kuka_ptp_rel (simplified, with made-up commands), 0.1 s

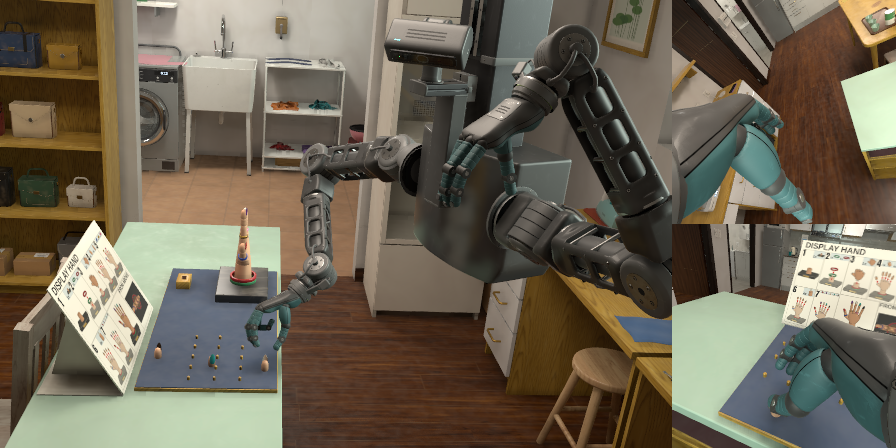R joints 37 74 -92 129 -26 -51 135, 395 -222 86, 31 40 -86, 93 -32 19, 34, tips 15 22 124, 24 70 125, 6 72 125, -10 40 66. L joints 127 80 -63 110 100 -115 32, 338 408 672, 0 0 -100, -100 0 0, 96, tips 15 12 123, 21 -106 124, 4 -106 125, -13 -107 122. Torso joints 419. Base. Camera 980 1189 980, -44 -83 -35, -89 45 7

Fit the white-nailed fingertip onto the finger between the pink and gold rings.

R: PTP_REL {A1 1.04, A2 0.32, A3 -0.25, A4 -0.21, A5 1.48, A6 2.41, A7 -4.51}
R: GRIP(30.5)
R: SET_index({index_x -1.0, index_y -0.2, index_z 0.2})
